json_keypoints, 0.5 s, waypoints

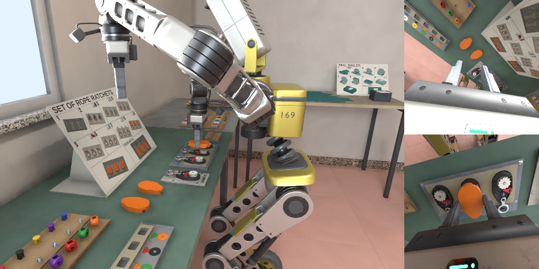R 241 -26 61, 0 0 -100, 7 100 0, 49. L 390 330 313, 0 0 -100, 44 -90 0, 44. Base. Camera 104 984 425, 12 -94 -31, -99 -12 0
{"right": {"points": [240.7, -25.1, 180.9, 238.5, -60.3, 61.0, 243.3, 8.8, 60.7]}, "left": {"points": [390.0, 330.0, 432.9, 403.8, 301.5, 312.9, 376.0, 358.9, 313.0]}, "base": [0.0, 0.0, 0.000]}

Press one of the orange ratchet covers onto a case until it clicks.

{"right": {"points": [239.6, -23.7, 170.8, 236.4, -52.9, 50.8, 242.0, 6.1, 50.9]}, "left": {"points": [390.1, 329.8, 432.7, 404.0, 301.2, 312.7, 376.1, 358.7, 312.8]}, "base": [-0.1, 0.0, 0.000]}
